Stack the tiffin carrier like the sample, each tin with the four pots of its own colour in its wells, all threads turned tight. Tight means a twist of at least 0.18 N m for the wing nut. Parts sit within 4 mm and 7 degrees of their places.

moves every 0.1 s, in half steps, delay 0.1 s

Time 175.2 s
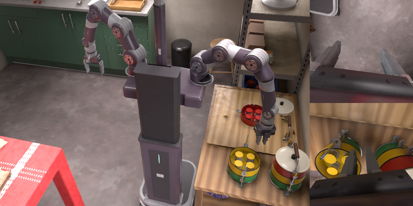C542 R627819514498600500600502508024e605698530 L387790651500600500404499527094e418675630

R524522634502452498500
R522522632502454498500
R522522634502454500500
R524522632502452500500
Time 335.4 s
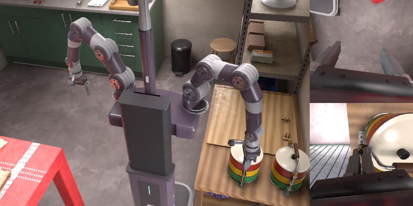C542 R596809469500600500509500600010e580686484 L374790598500600500404500527094e403674578

R502506500500544500497
R502504500500554500500
R500502500500554500500
R500500500500554500500
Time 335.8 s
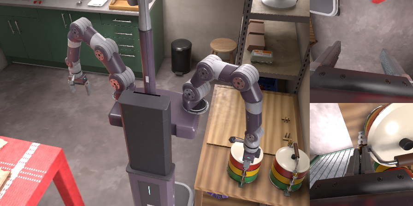C542 R596810469500600500539500592008e580686484 L374790598500600500404500527094e403674578

R500500500500552500500
R500500500500540500500
R502500500500526500500
R502500500500520500500
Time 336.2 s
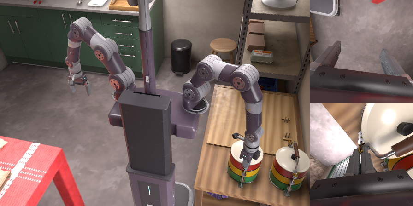C542 R596810469500600500566500575008e580686484 L374790598500600500404500527094e403674578

R502500500500518500500
R502500500500518500500
R502500500498518500500
R502500498498512500500
